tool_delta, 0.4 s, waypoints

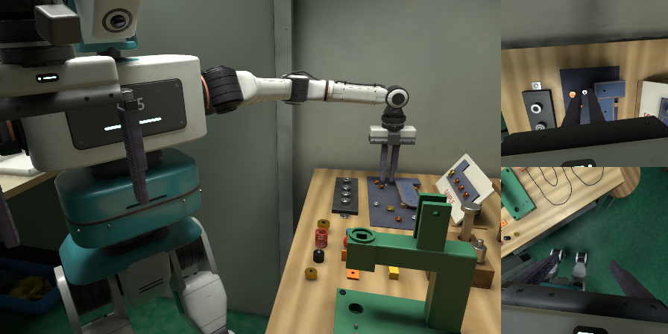R -205 180 341, 0 100 0, -81 0 -58, 128. L 420 455 999, 0 100 0, 98 0 -20, 16. Base. Camera 485, -2 37 93, 100 5 0

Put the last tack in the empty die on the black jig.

R500500500 L500500512500500500500 B500500500
